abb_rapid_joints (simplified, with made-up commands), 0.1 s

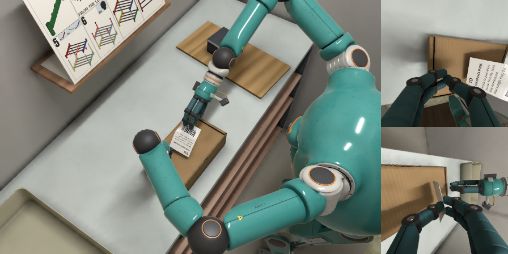R joints 138 54 -110 111 -62 13 173, 492 89 194, 19 75 -64, 16 62 77, 0, tips 0 -8 145, 12 4 146, -12 6 145. L joints 106 78 -77 96 -66 77 -63, 523 223 131, -4 -30 -95, -22 -93 30, 0, tips 0 5 144, 12 -3 146, -12 -3 146. Torso joints 407. Base. Camera 229 743 1195, 21 -53 -82, -93 -37 0
T_ROB_R: MoveAbsJ [138.1,54.4,-110.4,111.3,-62.0,13.4,172.9], v10, fine, tool0;
T_ROB_R: g_MoveTo 0.0;
T_ROB_R: Set_thumb [0.0,-7.7,144.9];
T_ROB_R: Set_index [11.5,3.6,146.3];
T_ROB_R: Set_middle [-11.5,6.0,145.3];
T_ROB_L: MoveAbsJ [106.1,77.7,-76.7,96.1,-65.9,77.2,-62.6], v10, fine, tool0;
T_ROB_L: g_MoveTo 0.0;
T_ROB_L: Set_thumb [0.0,5.3,144.5];
T_ROB_L: Set_index [11.5,-3.1,145.9];
T_ROB_L: Set_middle [-11.5,-3.0,146.1];
Set_torso [407.2];
Set_base [0.0,0.0,0.0];

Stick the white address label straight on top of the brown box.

T_ROB_R: MoveAbsJ [138.1,54.0,-110.9,111.0,-61.0,12.7,173.7], v20, fine, tool0;
T_ROB_R: Set_thumb [0.0,2.3,139.9];
T_ROB_R: Set_index [11.5,-2.5,144.0];
T_ROB_R: Set_middle [-11.5,-0.9,142.3];
T_ROB_L: Set_thumb [0.0,4.9,144.3];
T_ROB_L: Set_index [11.5,-2.1,146.2];
T_ROB_L: Set_middle [-11.5,-2.1,146.0];
